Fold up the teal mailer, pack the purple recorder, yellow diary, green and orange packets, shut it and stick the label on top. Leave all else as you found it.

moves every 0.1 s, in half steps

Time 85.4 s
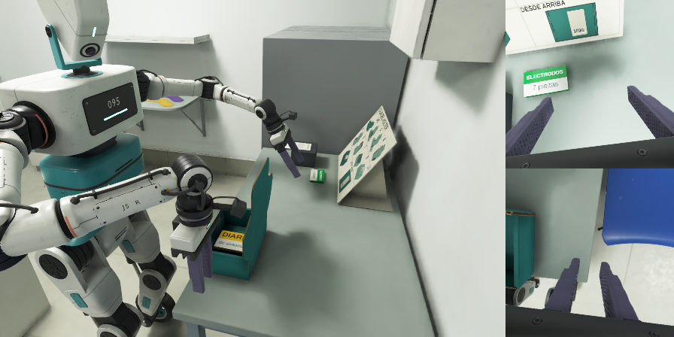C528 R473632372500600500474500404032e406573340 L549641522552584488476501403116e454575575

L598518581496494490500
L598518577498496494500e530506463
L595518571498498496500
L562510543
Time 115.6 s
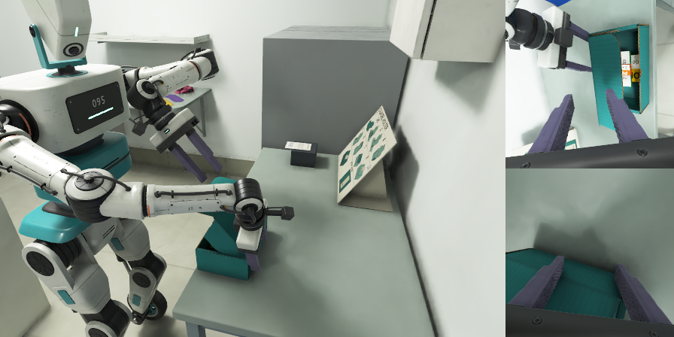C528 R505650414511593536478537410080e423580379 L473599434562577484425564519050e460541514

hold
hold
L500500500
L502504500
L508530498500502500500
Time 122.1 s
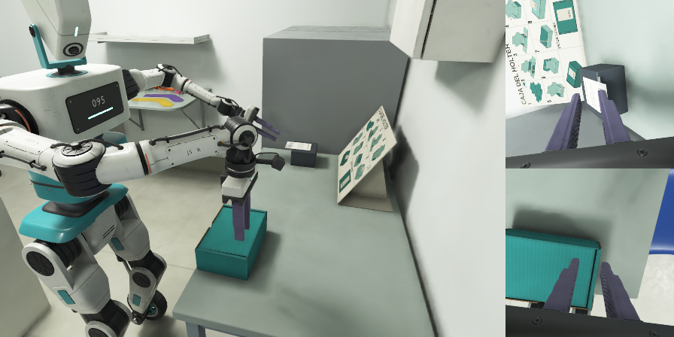C528 R494626406500600500473500404034e425563376 L528629578587543477459590511026e402568602

Re500494500 L509510524498500498500e518488497
L511510527
L512510533502498496500
L512514537
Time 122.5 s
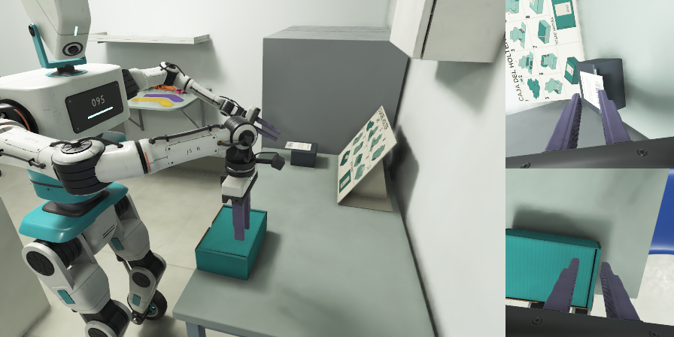C528 R494626406500600500473500404034e425563376 L530631583588542477459591510026e406565601

L509508520500498498500
hold
hold
hold
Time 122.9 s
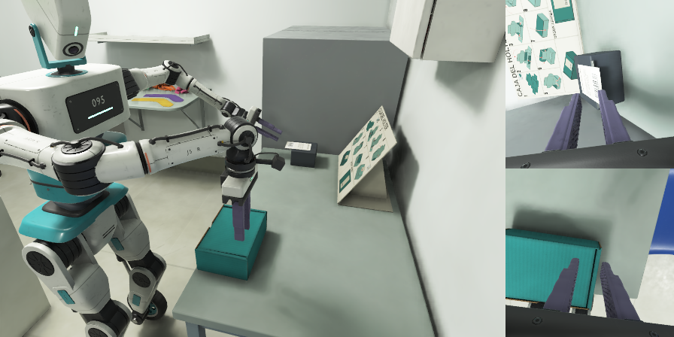C528 R494626406500600500473500404034e425563376 L531632585588541478460591510026e408564600

hold
hold
L504510498498502494500
L508520496497502488500
L512524501497500486500
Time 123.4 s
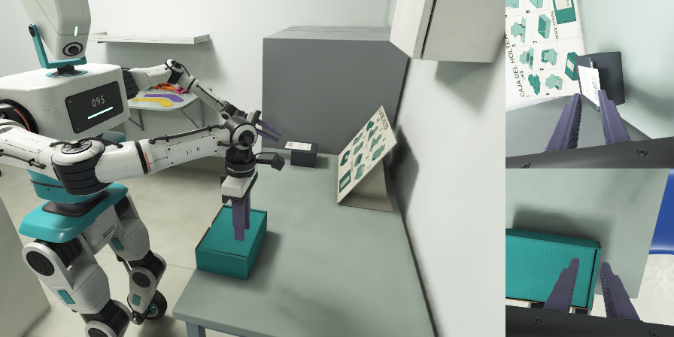C528 R494626406500600500473500404034e425563376 L532634585589538476463592509026e413563599

L514522501497498486500
L520526497497498486500e553518473
L528528493497500486500e560530467
R500500500 L537518490498500490500e550530470
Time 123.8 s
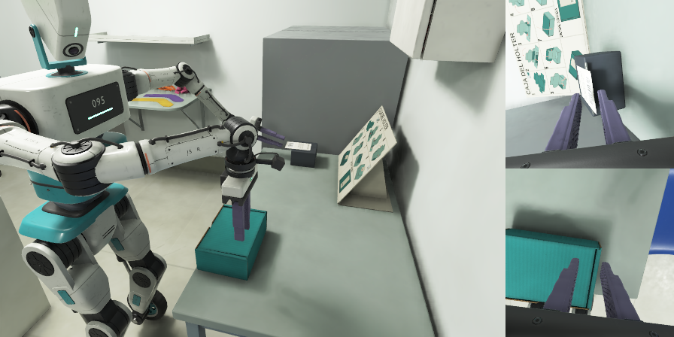C528 R494626406500600500473500404034e425563376 L537640584593526475475597506026e425566593

L537504490e527520481
L522500495
L508500498
hold
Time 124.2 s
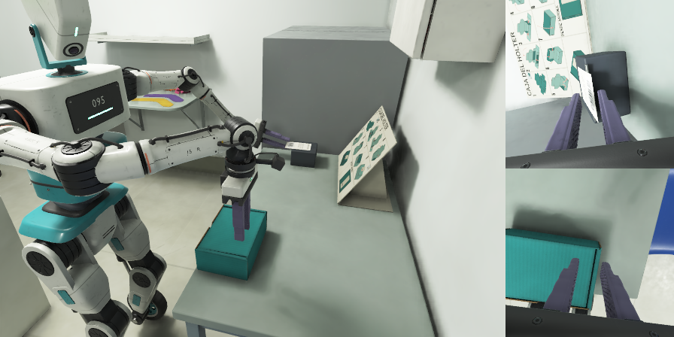C528 R494626406500600500473500404034e425563376 L542641583594524476477597506026e429568590

L500500500500500500474
hold
hold
hold
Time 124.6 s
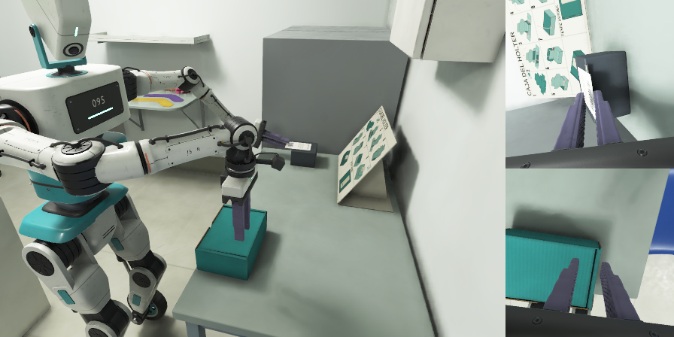C528 R494626406500600500473500404034e425563376 L542641583594524476477597506003e429568590

hold
hold
hold
hold
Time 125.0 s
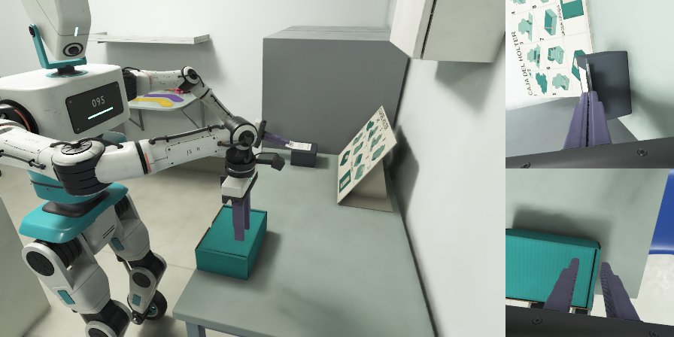C528 R494626406500600500473500404034e425563376 L542640583594524476477597506000e429569590

L494482502e473492517
L488458503500500502500e448484531
L476434507e430480541
L470424499
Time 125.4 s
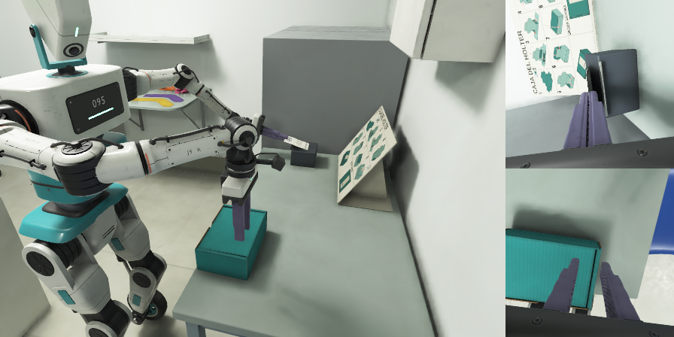C528 R494626406500600500473500404034e425563376 L540635583594525476476597506000e420566596

L470448452
L475476401
L474490377
L470494374
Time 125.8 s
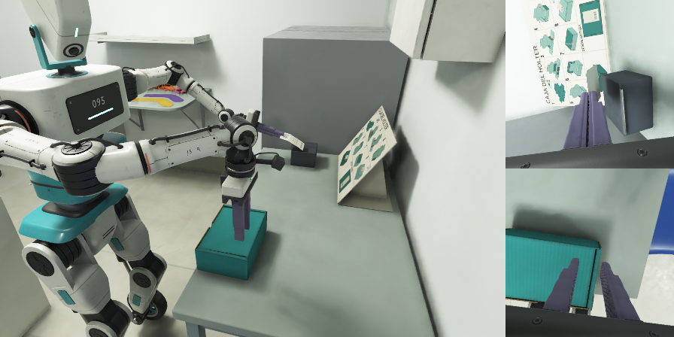C528 R494626406500600500473500404034e425563376 L534625569594525476476597506000e411564599

L466496378
L464496378
L464498378
L462500380
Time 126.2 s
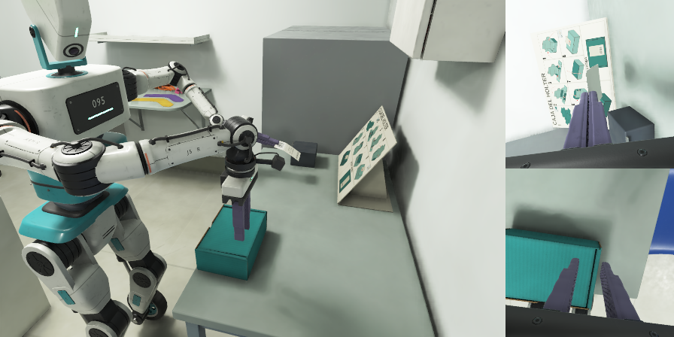C528 R494626406500600500473500404034e425563376 L525624539594524476476597506000e416565597

L460498380500502500500
L458498380
L458500380
L458500382e581518440
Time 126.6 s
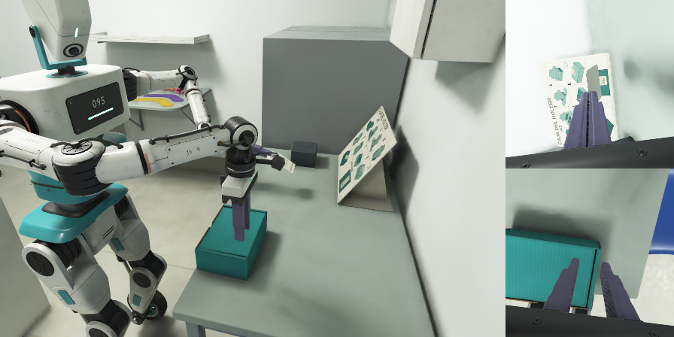C528 R494626406500600500473500404034e425563376 L516624513594525475476597506000e430568590

L456500382500502502500
L456498382
L454502382
L454502382
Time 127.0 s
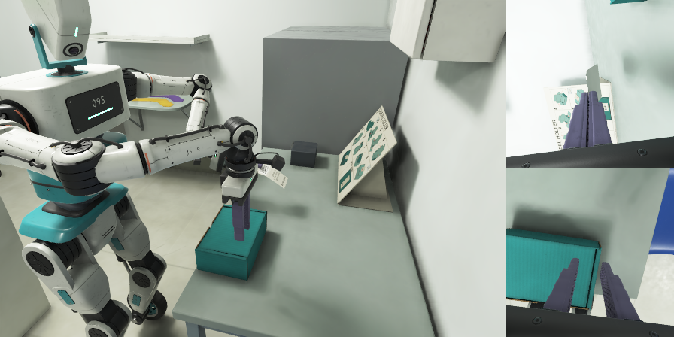C528 R494626406500600500473500404034e425563376 L506624487593525475475597506000e447574572

L452502383
L450502383
L448502383e524562383
L448504383e506572386
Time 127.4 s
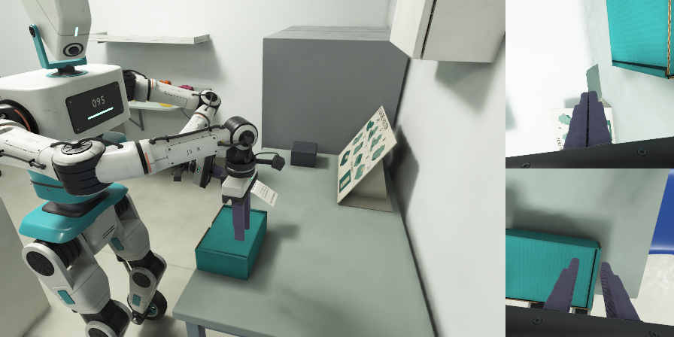C528 R494626406500600500473500404034e425563376 L495624461593525475475597506000e456586547

L446506385500502500500e496562384
L443506387e490548379
L439506387e480540379
L443508397
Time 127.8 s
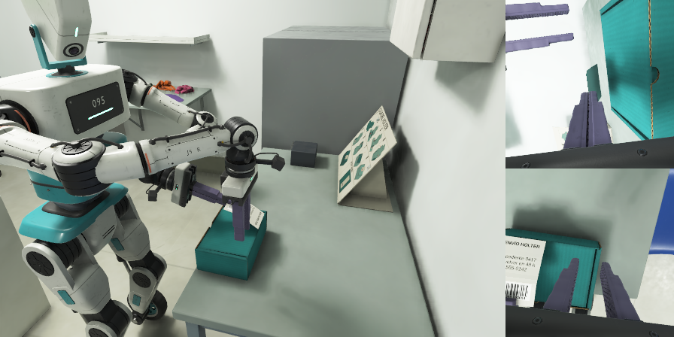C528 R494626406500600500473500404034e425563376 L483626436593526474475597507000e454598520

L463504436
hold
L500500500
hold
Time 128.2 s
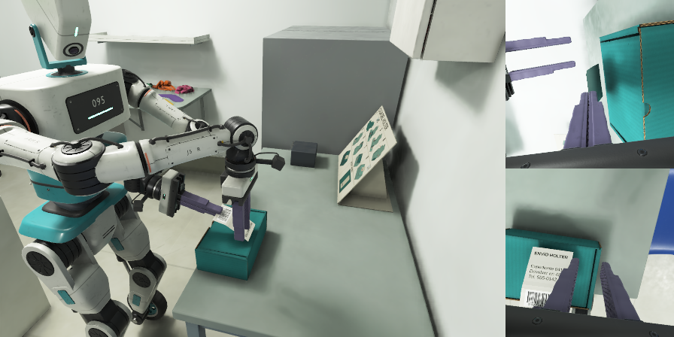C528 R494626406500600500473500404034e425563376 L478626428593525474475597506000e451600511

R500504506 L500502500
R502518544 L498522500
R504536582 L494542502
R506558584 L490544504
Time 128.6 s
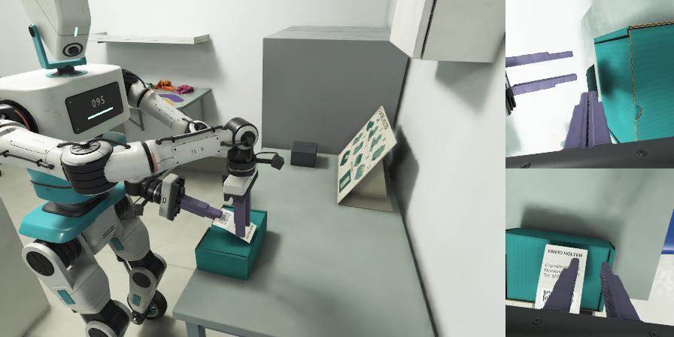C528 R494628412500600500473500404034e427565381 L478629428593525474475597507000e450602512

R505570564 L488538503
R502560534 L488532503
R502540510 L490526504
R500520500 L494516502502500502500
